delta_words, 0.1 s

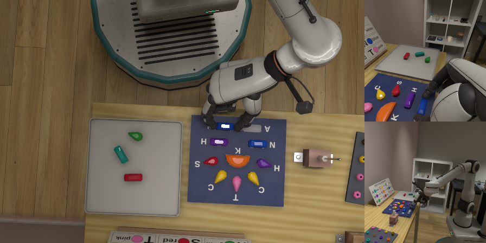R 101 976 61, -5 85 -52, -100 0 10, 21, tips 21 37 177, 21 97 178, 9 64 89, -14 61 79, -31 60 72. Base. Camera 1011, 0 100 7, 100 0 0

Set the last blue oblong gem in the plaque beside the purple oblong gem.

R right 0 open 1t500499500i500501500m500500500r500500500l501500500
